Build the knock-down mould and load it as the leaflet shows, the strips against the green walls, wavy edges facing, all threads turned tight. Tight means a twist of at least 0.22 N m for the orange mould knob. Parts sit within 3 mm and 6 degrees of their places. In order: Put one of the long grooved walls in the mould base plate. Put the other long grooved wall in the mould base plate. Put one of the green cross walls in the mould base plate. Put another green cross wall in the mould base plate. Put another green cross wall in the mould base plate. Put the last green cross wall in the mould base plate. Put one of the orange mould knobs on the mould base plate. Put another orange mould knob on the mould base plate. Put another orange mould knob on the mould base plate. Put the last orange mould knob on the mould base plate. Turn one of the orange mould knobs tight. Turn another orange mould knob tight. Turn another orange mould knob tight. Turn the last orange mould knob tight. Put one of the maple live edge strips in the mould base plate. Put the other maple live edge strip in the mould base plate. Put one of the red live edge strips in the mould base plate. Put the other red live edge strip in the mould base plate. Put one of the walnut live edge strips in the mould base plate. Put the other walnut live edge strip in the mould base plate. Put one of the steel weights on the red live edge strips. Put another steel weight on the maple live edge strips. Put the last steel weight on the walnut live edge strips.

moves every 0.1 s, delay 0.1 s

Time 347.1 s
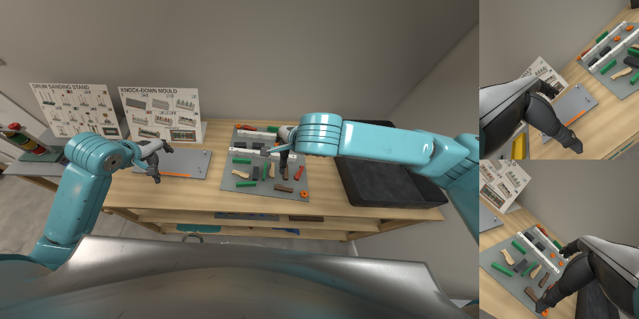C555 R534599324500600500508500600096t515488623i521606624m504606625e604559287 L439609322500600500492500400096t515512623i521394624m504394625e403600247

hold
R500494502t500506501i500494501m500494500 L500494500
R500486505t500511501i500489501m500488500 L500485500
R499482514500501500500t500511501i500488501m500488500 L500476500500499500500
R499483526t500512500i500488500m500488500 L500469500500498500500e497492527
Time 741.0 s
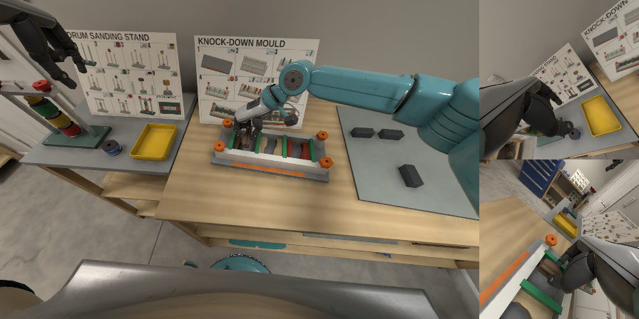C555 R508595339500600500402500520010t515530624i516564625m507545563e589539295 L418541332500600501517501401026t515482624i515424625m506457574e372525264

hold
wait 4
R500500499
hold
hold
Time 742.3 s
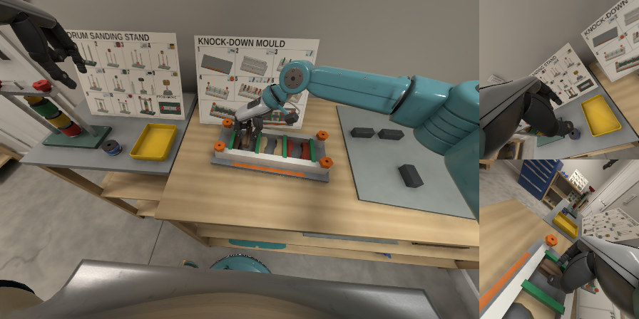C555 R508595339498600494402500521010t515530624i516564625m507545563e589541295 L418541332500600501517501401026t515482624i515424625m506457574e372525264

R500505502
R500504503
R500504502
R500507500501500500500
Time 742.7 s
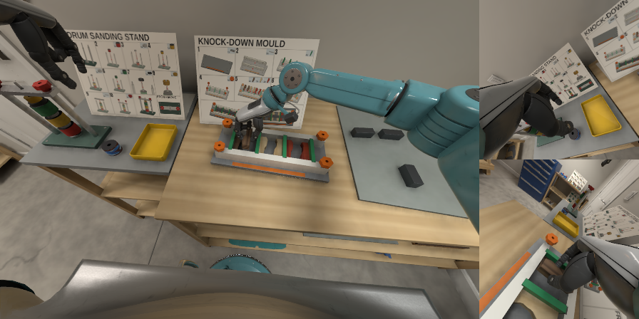C555 R508597339498600491402500521010t515530624i516564625m507545563e588542296 L418541332500600501517501401026t515482624i515424625m506457574e372525264

R500508499503501500500
R500508498506501499500
R500508497508500498500e506495498
R500508497508500499500e505495499
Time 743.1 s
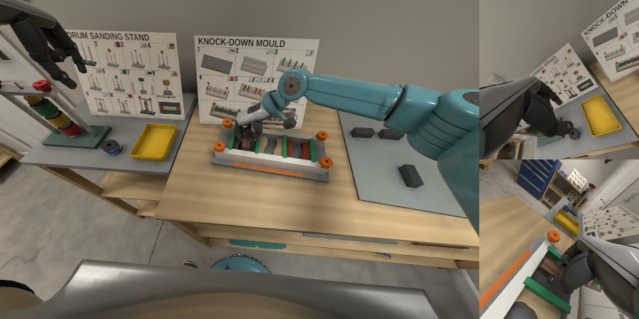C555 R508600339498600496402499522010t515530624i516564625m507545563e589543295 L418541332500600501517501401026t515482624i515424625m506457574e372525264

R500507498
R500507499501500500500
R500506500
R499503500
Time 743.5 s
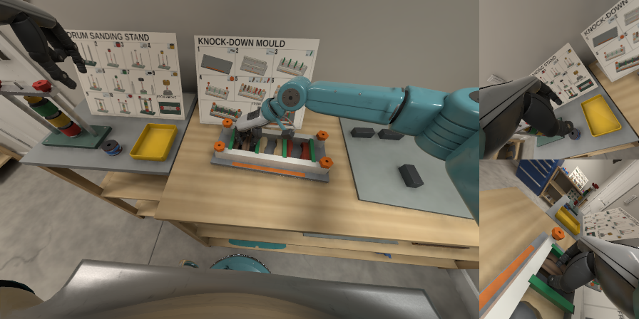C555 R508603339499600503402499522010t515530624i516564625m507545563e590543294 L418541332500600501517501401026t515482624i515424625m506457574e372525264

R500501500
hold
R500500500
hold
Rt501512497i501488496
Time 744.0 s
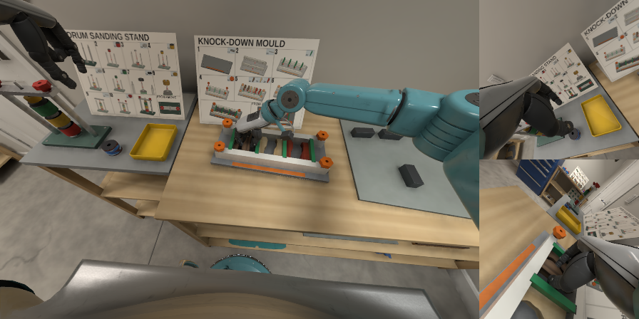C555 R508604339500600503402499522010t515530624i516564625m507545563e590543294 L418541332500600501517501401026t515482624i515424625m506457574e372525264

Rt500504499i500496499
Rt500499500i500501500
Rt500499500i501501500
Rt500498500i500502500
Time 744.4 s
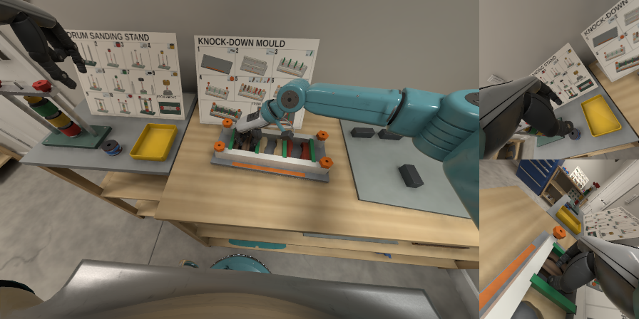C555 R508604339500600503402499522012t515528624i515566626m507545563e590543295 L418541332500600501517501401026t515482624i515424625m506457574e372525264

Rt500498500i500502500
Rt500498500i500502500
hold
hold
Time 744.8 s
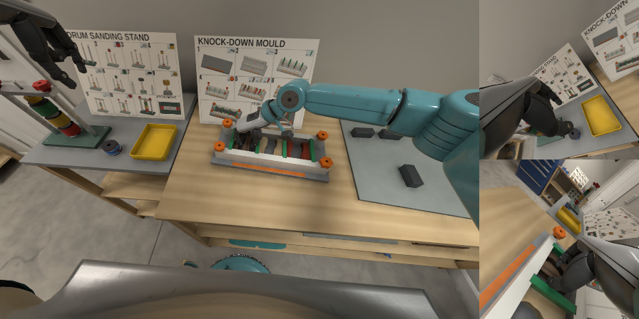C555 R508604339500600503402499522015t515526624i515568626m507545563e590543295 L418541332500600501517501401026t515482624i515424625m506457574e372525264

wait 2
R500497500
R500494500
R500492500m500499503
R500493500500502500500m500499506
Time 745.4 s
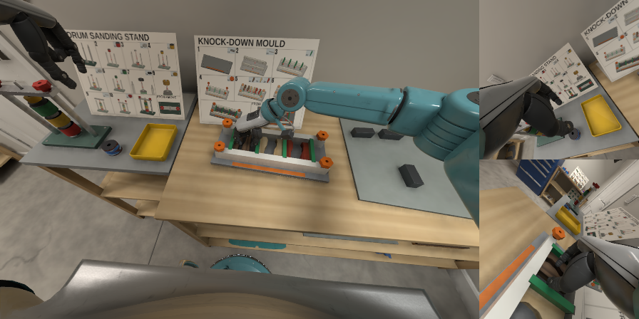C555 R508603339500600503402499522016t515526624i515569626m507545563e590543295 L418541332500600501517501401026t515482624i515424625m506457574e372525264

R499496501500515500500m500500506
R498499502499529500500m500500506e504487499
R497500502499537501500m500499505e501494500
R497500503500539501500
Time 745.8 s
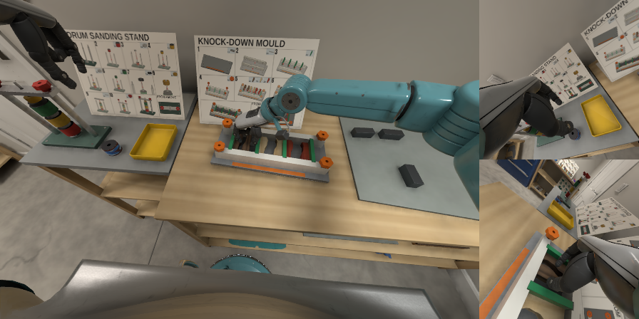C555 R507601339501600502409500542016t515526624i516569626m507544570e591539294 L418541332500600501517501401026t515482624i515424625m506457574e372525264

R497500503500540501500m499500502
R497499504500540501500
R496499504500540501500m500500501
R497500503499540500500m500500501
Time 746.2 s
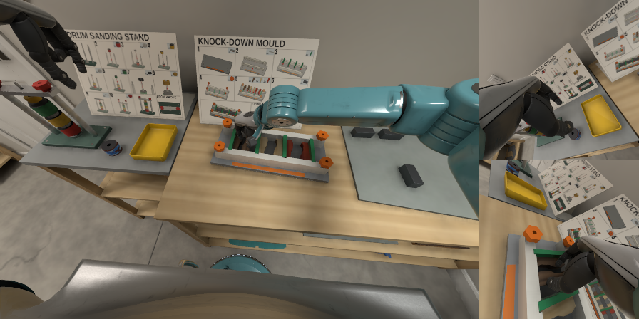C555 R506601340501600502446499584015t515526624i516569626m506543573e588540296 L418541332500600501517501401026t515482624i515424625m506457574e372525264

R497501503499540500500e469504508
R497500503500540500500
R497500503500540500500
R497501503499538500500
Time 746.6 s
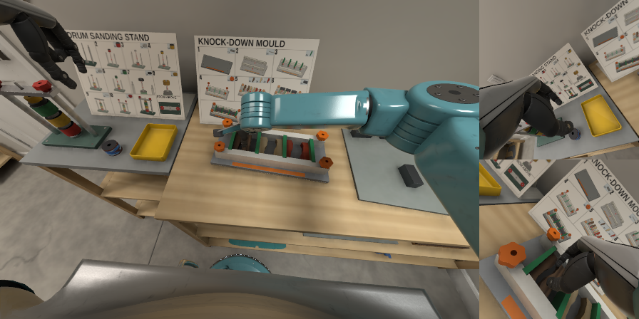C555 R505601342500600501502499600015t515526624i516569626m506543574e576543299 L418541332500600501517501401026t515482624i515424625m506457574e372525264

R498504502499525500500
R499507500e489502501
R501508499
R501508500
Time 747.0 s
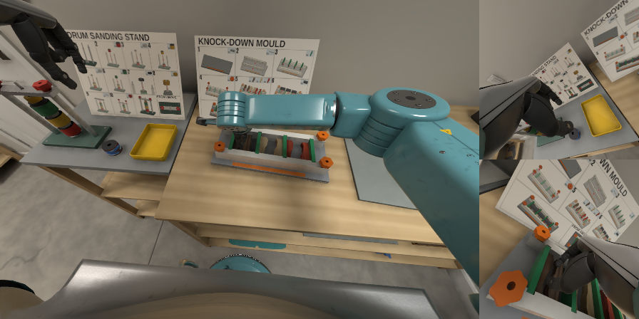C555 R504603342500600500538500593015t515526624i516569626m506543574e565545300 L418541332500600501517501401026t515482624i515424625m506457574e372525264

R501508500500500500500
R502508500
R505507499
R507505498
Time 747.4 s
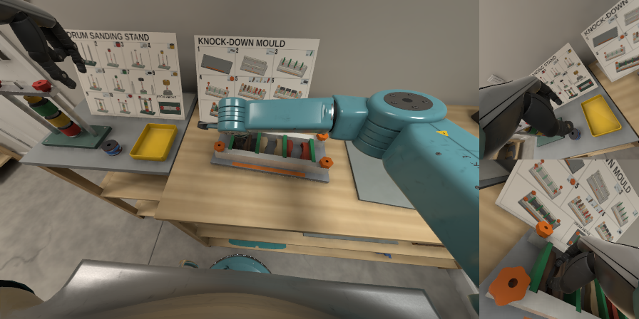C555 R505606342500600500538500593015t515526624i516569626m506543574e566547300 L418541332500600501517501401026t515482624i515424625m506457574e372525264

R508503498
R508502498
R508501499
R506500499
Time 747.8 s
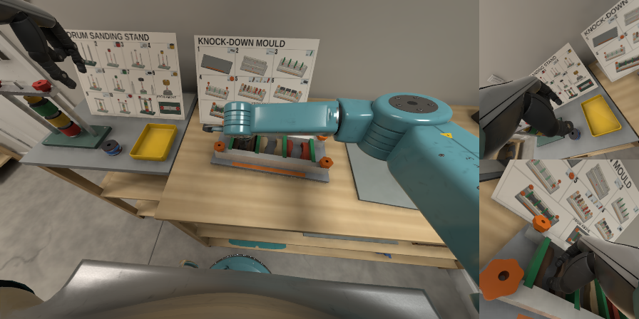C555 R508607342500600500538500593015t515526624i516569626m506543574e569547299 L418541332500600501517501401026t515482624i515424625m506457574e372525264

R503500499
R502500500
R500499501
R497498501t500499500
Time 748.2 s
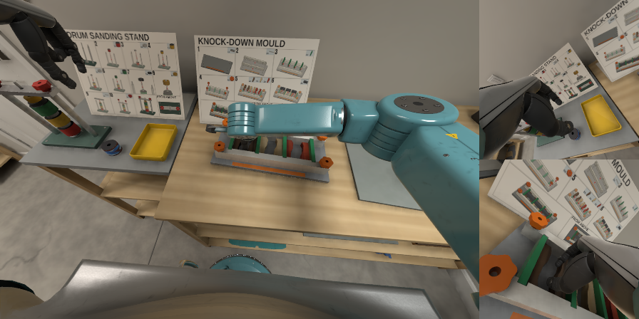C555 R510607341500600500538500593015t515526624i516569626m506543574e571548299 L418541332500600501517501401026t515482624i515424625m506457574e372525264

R496492501
R497486500
R498481500
R499480500e501487501
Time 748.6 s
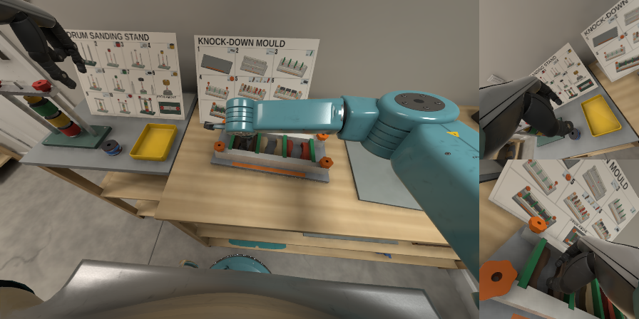C555 R509604342500600500538500593016t515525624i516569626m506543574e570546299 L418541332500600501517501401026t515482624i515424625m506457574e372525264

R500485500e500488501
R500491500
R500496500
hold
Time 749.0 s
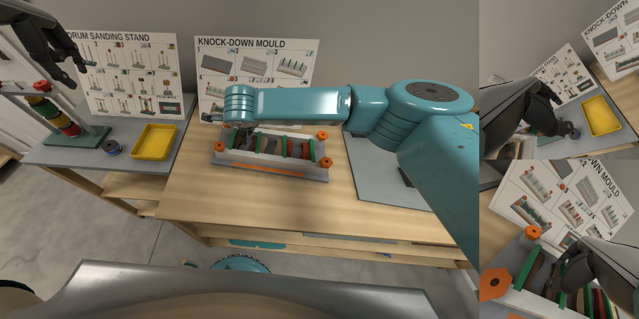C555 R508598342500600500538500593016t515525624i516569626m506543574e570542300 L418541332500600501517501401026t515482624i515424625m506457574e372525264

hold
R505492501t500498500i500502500
R512484502500499500500t500494500i500506500
R524483503500498500500
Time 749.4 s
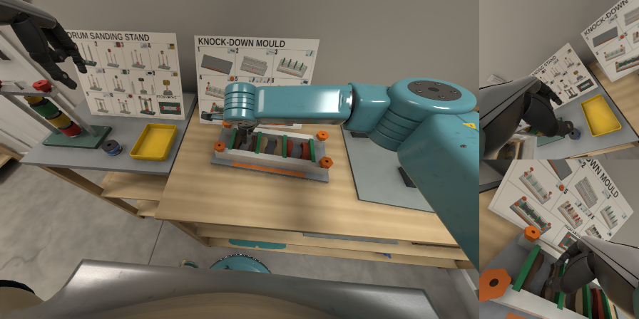C555 R509596342500600500537500593017t515524624i516569626m506543574e571541300 L418541332500600501517501401026t515482624i515424625m506457574e372525264

R534488505500497500500
R545494507500497500500
R553498508500496500500e549494484
R561500509500496500500e553494478
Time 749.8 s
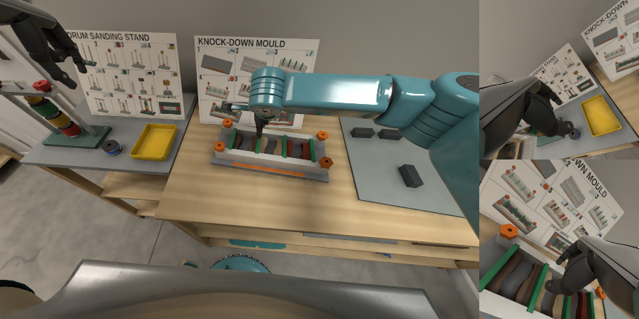C555 R523591344500600500534500594025t515519624i516575626m506543574e584539297 L418541332500600501517501401026t515482624i515424625m506457574e372525264

R565499509500495500500e554496472
R567500509500494500500e550499468
R566500510500494500500e545499466
R566500510500494500500e540499465
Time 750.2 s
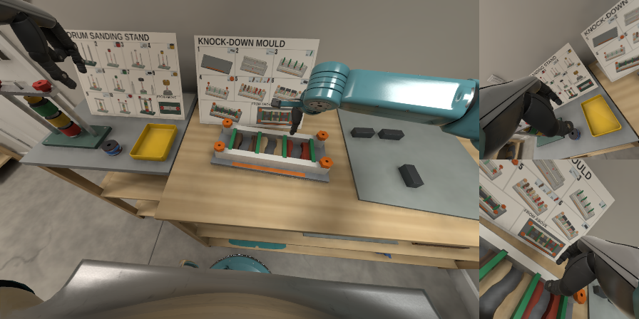C555 R550591348500600500527500596025t515519624i516575626m506543574e606537286 L418541332500600501517501401026t515482624i515424625m506457574e372525264

R567500510500494500500e534499466
R567500510500494500500e528500468
R567500510500494500500e522500471
R566500510500494500500e517500475
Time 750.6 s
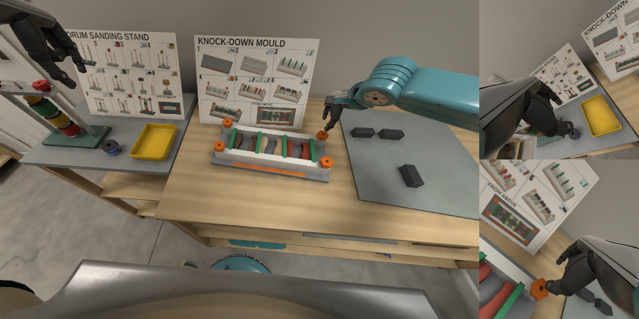C555 R578591351500600500518500598025t515519624i516575626m506543574e621536271 L418541332500600501517501401026t515482624i515424625m506457574e372525264

R565500509500495500500e513500480
R560501509500496500500e509501485
R554503508501496499500e505502492
R544508507501497499500
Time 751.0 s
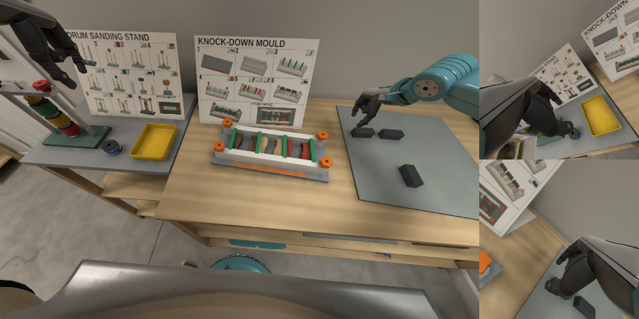C555 R605591355499600500510501599025t515519624i516575626m506543574e627536262 L418541332500600501517501401026t515482624i515424625m506457574e372525264

R535513505500498499500
R521517503500498500500
R509518502
R502513500
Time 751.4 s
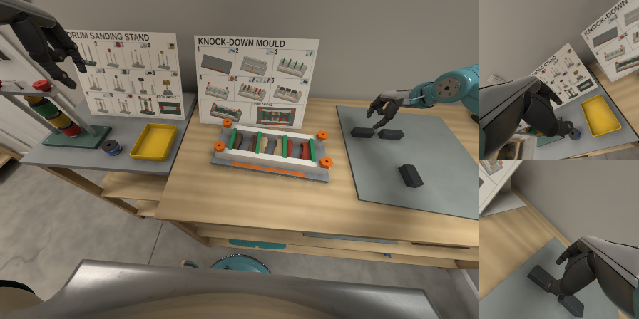C555 R620596357499600500506500600025t515519624i516575626m506543574e627539262 L418541332500600501517501401026t515482624i515424625m506457574e372525264

R500506500
hold
hold
hold
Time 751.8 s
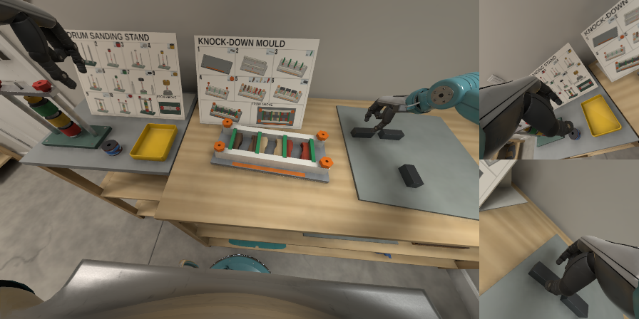C555 R621599358500600500506500600025t515519624i516575626m506543574e627540262 L418541332500600501517501401026t515482624i515424625m506457574e372525264

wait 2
R500512501
R500523501500500499500
R500525500
R500519500
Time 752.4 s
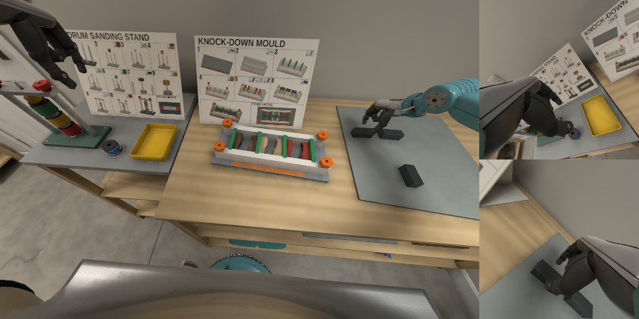C555 R621604358500600500506500600025t515519624i516575626m506543574e626542263 L418541332500600501517501401026t515482624i515424625m506457574e372525264

R500511500
hold
hold
hold
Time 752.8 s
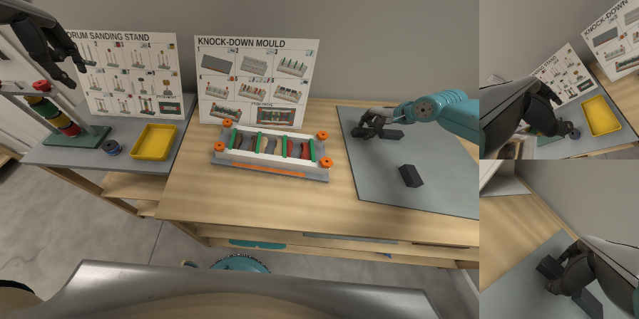C555 R621610358500600500506500600025t515519624i516575626m506543574e626544264 L418541332500600501517501401026t515482624i515424625m506457574e372525264

Rt500506500i500495500
hold
Rt500506500i500494500
Rt500504500i500494500
Rt500504500i500494500
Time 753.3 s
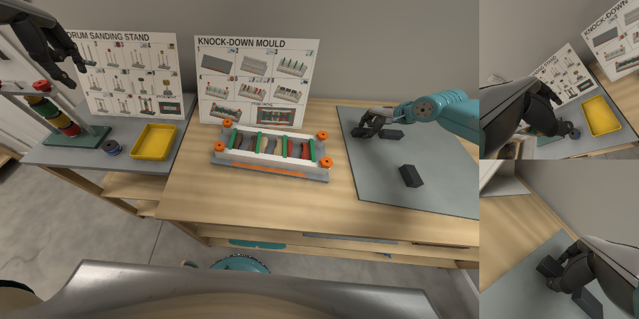C555 R621610358500600500506500600016t515525624i516569626m506543574e626544264 L418541332500600501517501401026t515482624i515424625m506457574e372525264

Rt500504500i500494500
Rt500502499i500496499
Rt500507498i500491497m500500498
Rt501513496i502486495m500500497
Rt501516496i502484495m500500497
R500496500m500500497
R500490500m500500497
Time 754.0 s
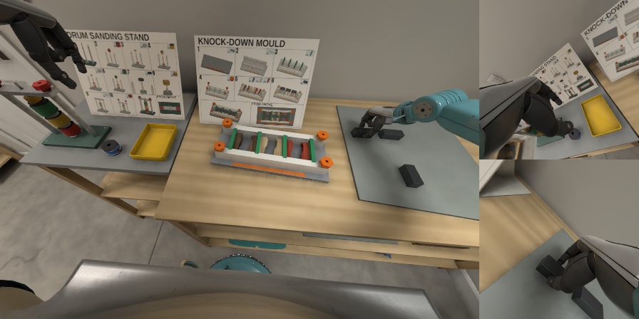C555 R621610358500600500506500600012t515527624i516565625m506544572e625544264 L418541332500600501517501401026t515482624i515424625m506457574e372525264

R500485500m500500497
R500482500m500500497
R500480500
R500477500m500500497e502489499
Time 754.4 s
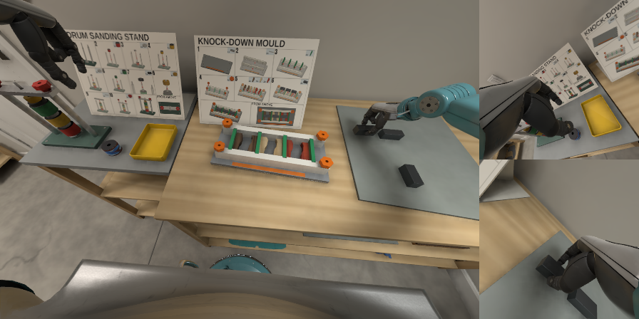C555 R621605358501600500506500600012t515527624i515565625m506544568e626543263 L418541332500600501517501401026t515482624i515424625m506457574e372525264

R495473499500501500500e502487499
R488470496m500500497
R477472492500501500500
R465479487500502500500
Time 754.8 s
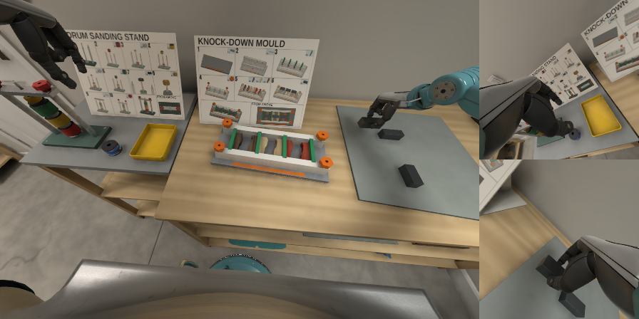C555 R619595357501600500507500600012t515527624i515565625m506544565e627538261 L418541332500600501517501401026t515482624i515424625m506457574e372525264

R453487483500503501500m500501499
R445494481499503501500
R442498479499503500500e497497506
R440499479500503500500e494497511
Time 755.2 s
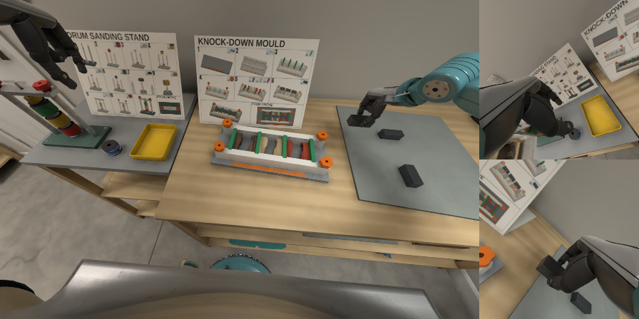C555 R600589351500600500511500599012t515527624i515565625m506545563e628537260 L418541332500600501517501401026t515482624i515424625m506457574e372525264

R440498479500503501500e490498517
R441499479499503501500e487499521
R445499480499503500500e484500524
R449499482500503500500e482500525
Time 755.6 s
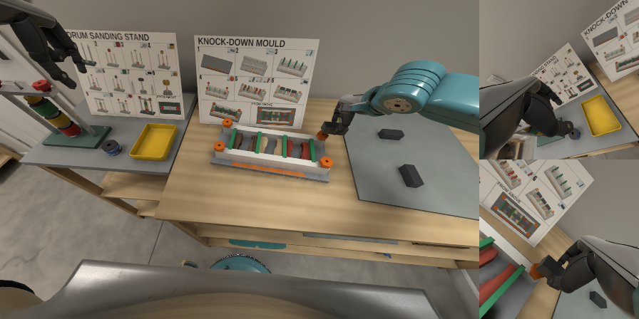C555 R575589342500600500515500599012t515527624i515565625m506545563e624536266 L418541332500600501517501401026t515482624i515424625m506457574e372525264

R456501484e480500524
R463503487499502501500e482501521
R473506490e485504516
R483511494e490506510
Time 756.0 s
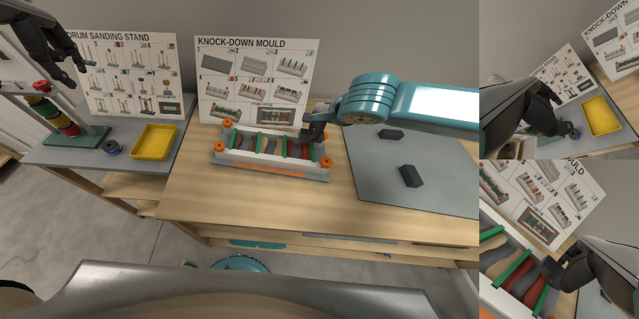C555 R556590335500600500519500598012t515527624i515565625m506545563e617536276 L418541332500600501517501401026t515482624i515424625m506457574e372525264

R492512497e494506505
R498509499e497504502
R500504500
R500501500
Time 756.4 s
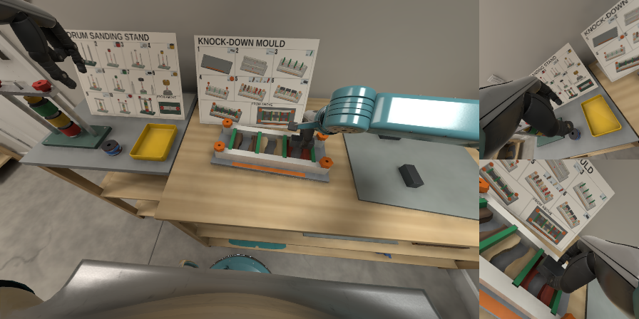C555 R551594334500600500519501598012t515527624i515565625m506545563e614538279 L418541332500600501517501401026t515482624i515424625m506457574e372525264

hold
hold
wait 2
R499500499501500499500
R499502499502500498500t500515496
